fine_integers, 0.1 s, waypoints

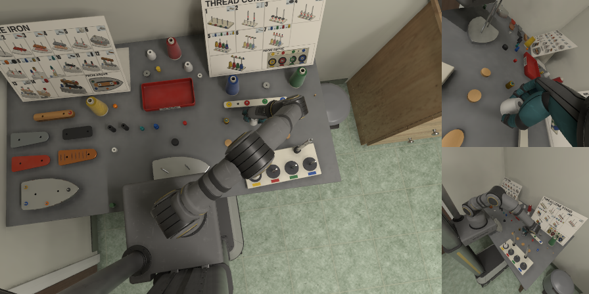R 348 -281 69, 0 0 -100, 41 91 0, 27, tips 13 19 104, 19 59 105, 3 58 105. Base. Camera 64 -116 1095, 19 -3 -98, -15 -99 0
34781,-28111,6926,-6538,-30728,69,2686,1288,1883,10435,1852,5870,10542,339,5787,10514,0,0,0

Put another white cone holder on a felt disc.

29935,-33445,12786,-10140,-29728,-69,1241,1395,3476,9993,1766,4698,10250,364,5193,10318,85,-64,0
